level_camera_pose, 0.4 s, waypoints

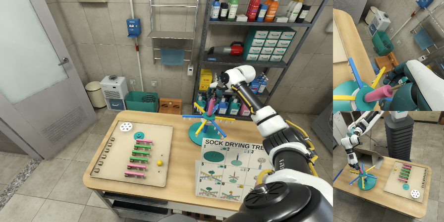R 252 493 632, 1 100 0, -50 1 87, 28, tips 15 25 124, 24 68 125, 6 68 125, -10 41 64, -21 39 58. Base. Head -30 42. Camera 790, 0 67 74, 100 0 0
R563623408501600500450501587028t500500500i500500500m500500500r500500500l500500500 B500500500 E500500

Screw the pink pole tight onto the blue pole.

R563623408500600499411501545027r500499502l500500501
